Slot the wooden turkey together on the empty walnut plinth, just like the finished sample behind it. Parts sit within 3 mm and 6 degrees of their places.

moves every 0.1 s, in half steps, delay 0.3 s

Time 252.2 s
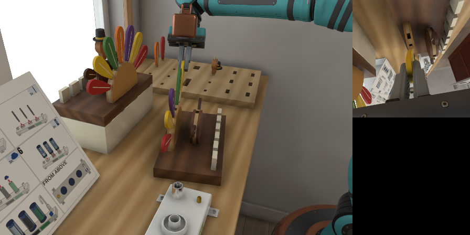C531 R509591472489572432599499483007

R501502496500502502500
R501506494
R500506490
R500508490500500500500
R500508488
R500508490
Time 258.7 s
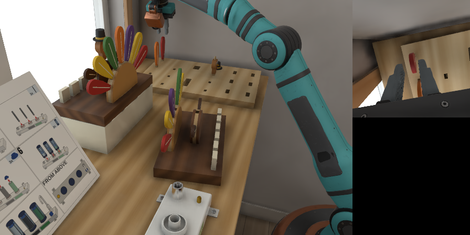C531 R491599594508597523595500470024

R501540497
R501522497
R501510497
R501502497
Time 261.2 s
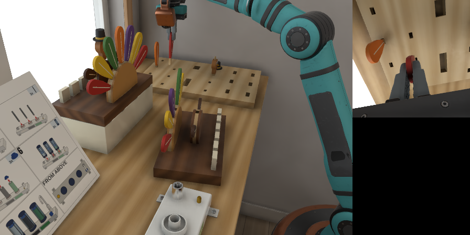C531 R501597562501600492596497473007

R525518348448496513500
R522518347448496514500
R520520346448496514500
R518520345448496515500
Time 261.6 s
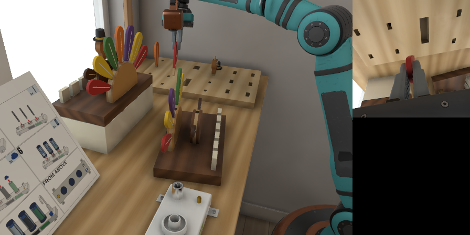C531 R505600539496593464597496477007

R516520341450496514500
R515516342454496513500
R514510349463496511500
R511506364475498507500
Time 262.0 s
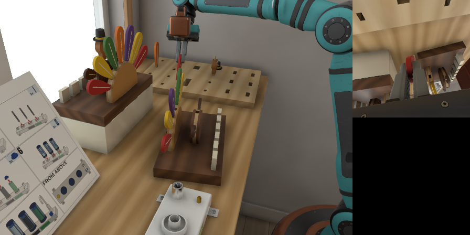C531 R508603516490580440598497480007

R507504393
R503504424492500501500
R501504457
hold
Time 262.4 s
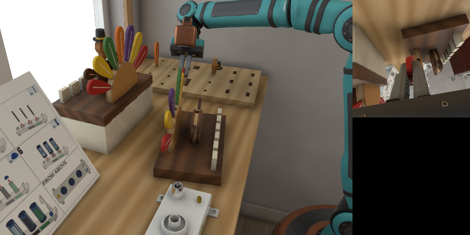C531 R510606492487564424598499483007

hold
hold
hold
R501498496
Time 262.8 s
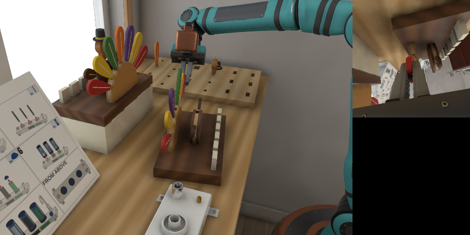C531 R511606483487561422598499483007

R501498492500500502500
R500500488
R500502486
R500504486
R500504486
R500504486
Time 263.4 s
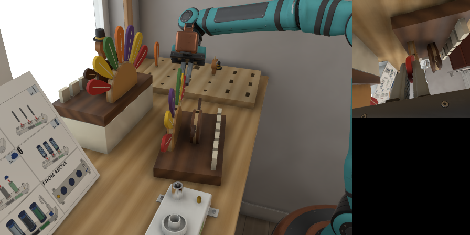C531 R511607482486561422599500483007

R500502486
R499502484
R497502484
R499504484
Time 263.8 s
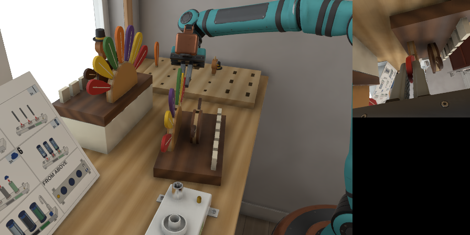C531 R510608480486561422599500483007

R500504486
R500504486
R500502486
R499502484
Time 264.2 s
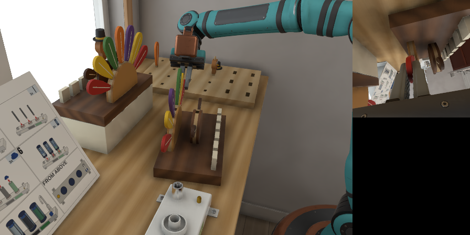C531 R510609477486561422598500483007

R500502486
R500502488
hold
hold
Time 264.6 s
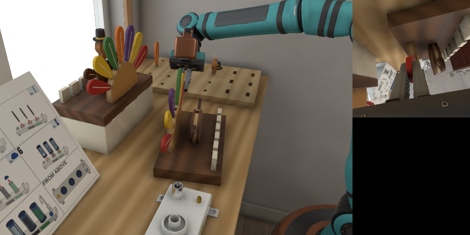C531 R510609476486561422599500483007

hold
hold
R502498498500500500513
hold
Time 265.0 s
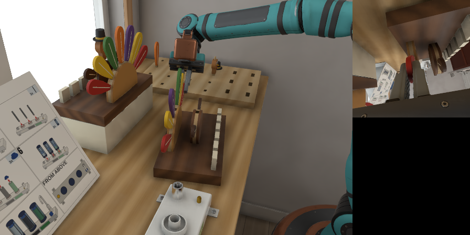C531 R509610474486561422599500483007

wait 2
R503496504
R504490513
R508482533
R510470559
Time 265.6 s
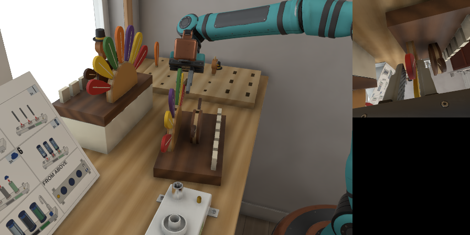C531 R509610474486561422599500483020

R509462586504500499500
R503460609510502496500
R491464623519502495504
R477472632529504491500
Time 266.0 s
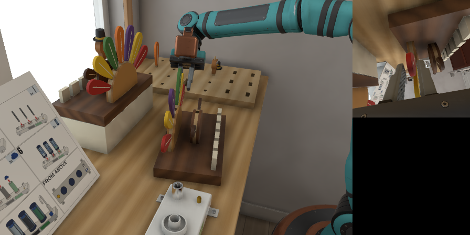C531 R510608479486561422598500483020

R466476636539504489500
R459482640544506488500
R456484641548506487500
R455486642549506488500
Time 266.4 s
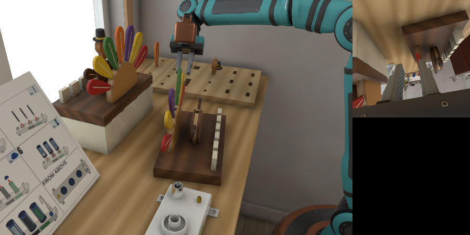C531 R509602497487568427598499482024

R452486641549506488500
R452486642549506489500
R451488641549508489500
R452488641549508490500
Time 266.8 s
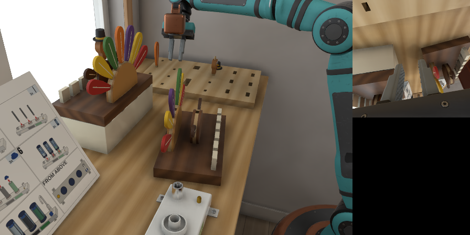C531 R503600520491584446598497478024

R454490642549508490500
R454492643549506491500
R456494637545506491500
R458498627538506493500
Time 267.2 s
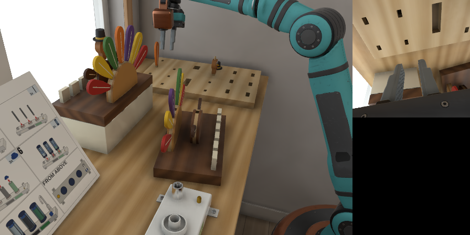C531 R495598542495595469596497474024

R467504604528504496500
R477510574
R486510542
R495506518
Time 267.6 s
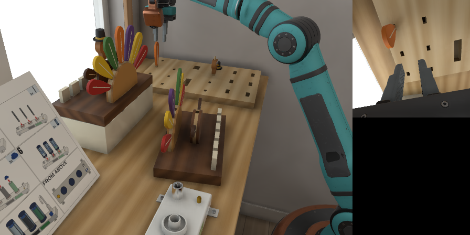C531 R487598567499600495595499470024

hold
hold
hold
hold
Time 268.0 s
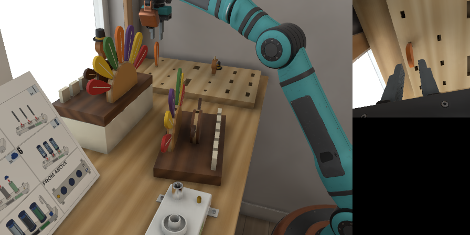C531 R485599575500600500595500469024

R501506496
R501516497
R501536497
R501548497
R501550497
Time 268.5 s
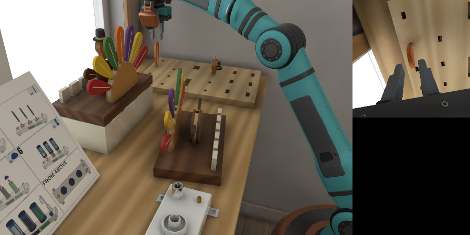C531 R485600575500600500595500469024

R501538497
R501522497
hold
hold
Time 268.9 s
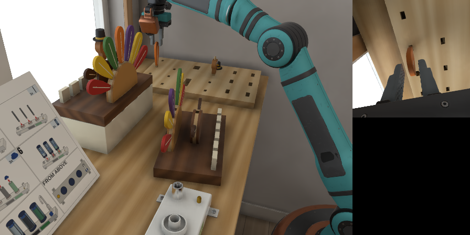C531 R485607575500600500595500469024

R501496497500500500476
hold
hold
hold
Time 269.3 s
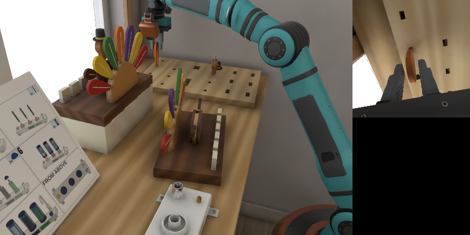C531 R485610575500600500595500469024

R501494497
R501484497
R501470497
R503448495
R505430488
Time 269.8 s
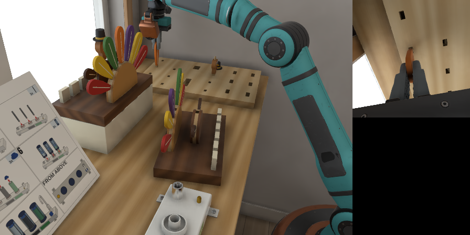C531 R485610575500600500595500469007

R510418467
R516414440500498500500
R521418409
R524426385500496500500
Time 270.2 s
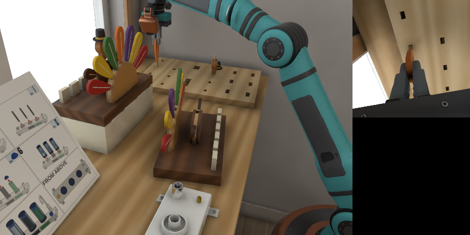C531 R485604575500600500595500469007

R520436370
R518444362500496500500
R513452360500496500500
R511458357500496500500
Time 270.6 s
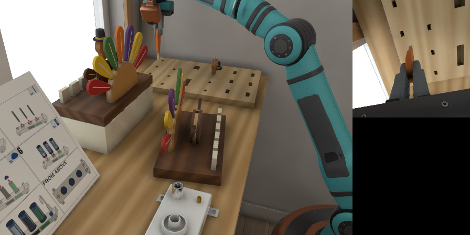C531 R487591563500600500595500470007

R509462355500496500500
R507464352500496500500
R503468351500494500500
R502470352
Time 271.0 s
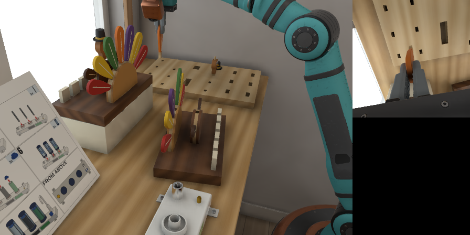C531 R490584542500600500596500472007

R501472352498494501500
R503474353
R504476353498496500500
R502478351498496500500
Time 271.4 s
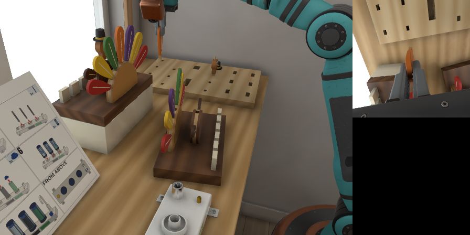C531 R490579519500600501597500475007

R503482351500494500500
R504484351
R507486351500494498500
R510488352
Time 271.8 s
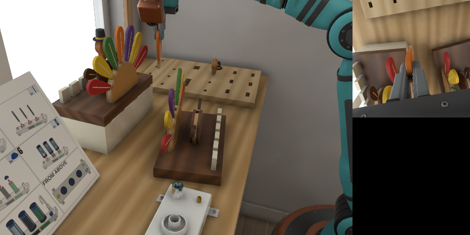C531 R490575496500600500597500477007

R516492353498496500500
R521496355498496500500
R533500359498496500500
R545506369498496500500
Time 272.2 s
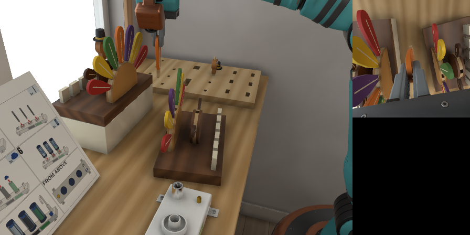C531 R491573472501600501598499480007

R555514396
R561520426
R549522459
R531522480
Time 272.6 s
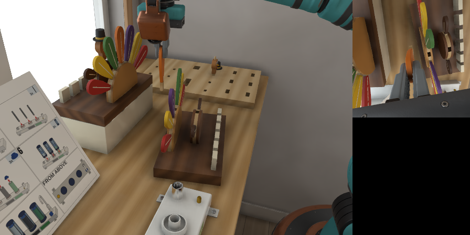C531 R495574450501600501598499482007

R515514493
hold
hold
hold
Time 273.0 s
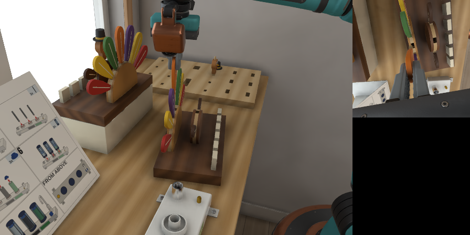C531 R503577440500600500598500482007

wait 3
R504496501
R505496503
hold
hold
R502498502
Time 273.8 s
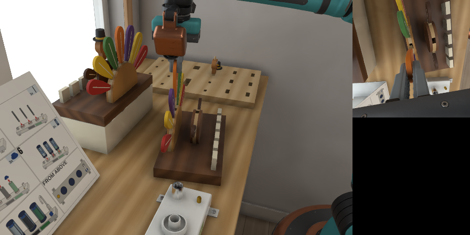C531 R503578440501600500598499482007

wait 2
R502500500
R502504498
R502506498
R502510498
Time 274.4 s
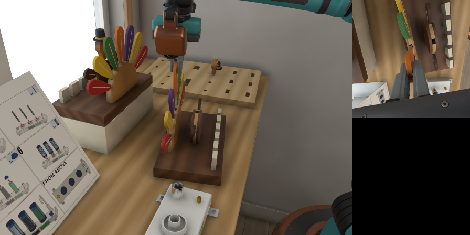C531 R503578440501600500598499482007

R502512500
R502512500
R502512502
R502512502
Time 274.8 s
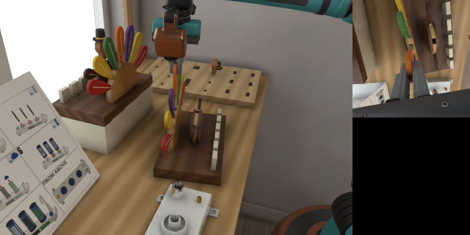C531 R503580440501600500598499482007

R502512500
R502512500
R502512500
R504512499
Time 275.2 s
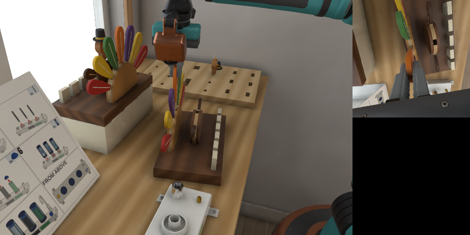C531 R503582440501600500598499482007

R504514499
R504512499
R502512502
R502512502
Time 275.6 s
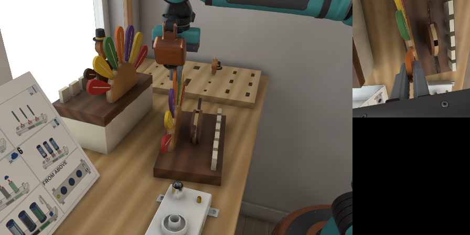C531 R503584440501600500598499482007

R502510502
R502506500
hold
hold
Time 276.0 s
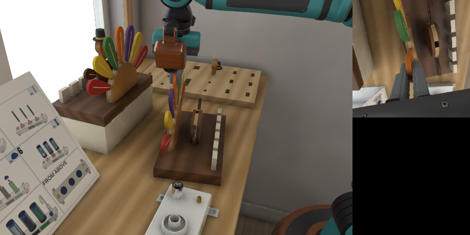C531 R503587440501600500598499482007

hold
R502496502
hold
R502498502
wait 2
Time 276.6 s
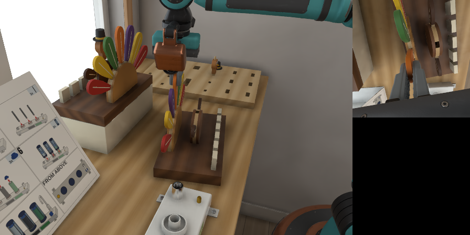C531 R503587440501600500598499482007

hold
hold
hold
hold
R502496502
hold
R502498502
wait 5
R502498500500500500513
hold
hold
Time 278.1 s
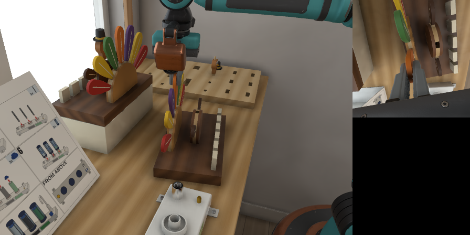C531 R503587440500600500598499482007

hold
R502492500
R502480502
R502462502
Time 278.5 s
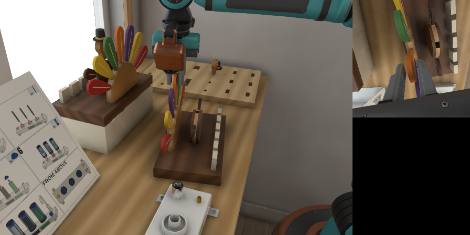C531 R503587440501600500598499482020

R502442502
R503436504
R506446509
R511466527500500500514
